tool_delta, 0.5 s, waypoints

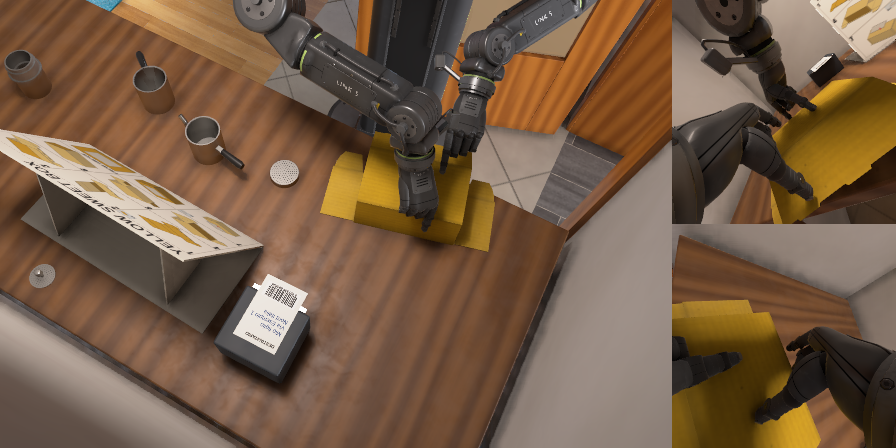R 167 904 458, -7 98 20, 31 21 -93, 61, tips 13 -11 103, 13 89 104, 5 37 62, -8 34 55, -18 33 50. L 228 890 549, -14 90 -41, 28 43 86, 61, tips 13 11 103, 13 -89 104, 5 -37 62, -9 -34 55, -18 -33 50. Base. Camera 1758, 2 91 42, 100 -3 0

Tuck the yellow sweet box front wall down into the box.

R500500500t500501499i500500500m500500500r500500500l500500500 L499497509503500501501t500500500i500500500m500500500r500500500l500500500 B500500500
